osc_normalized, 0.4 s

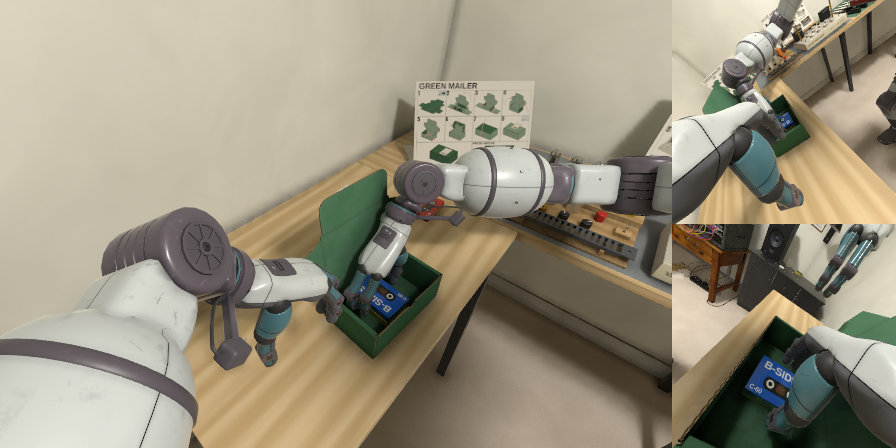R 634 -109 43, 1 0 -100, 5 100 1, 89, tips 22 3 153, 30 113 155, 5 112 155. L 622 121 174, 1 -1 -100, 10 100 -1, 90, tips 22 -2 153, 30 -113 155, 6 -113 154. Base. Camera 398 292 615, 51 -57 -64, -74 -67 0

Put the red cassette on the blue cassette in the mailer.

[-0.014, -0.012, 0.341, 0.000, 0.000, 0.000, -0.50, 0.000, 0.000, 0.000, 0.000, 0.000, 0.000, 0.000, 0.000, 0.000, 0.000, 0.000, 0.000, 0.000, 0.000, 0.000, -0.51, 0.000, 0.000, 0.000, 0.000, 0.000, 0.000, 0.000, 0.000, 0.000, 0.000, 0.000, 0.000]
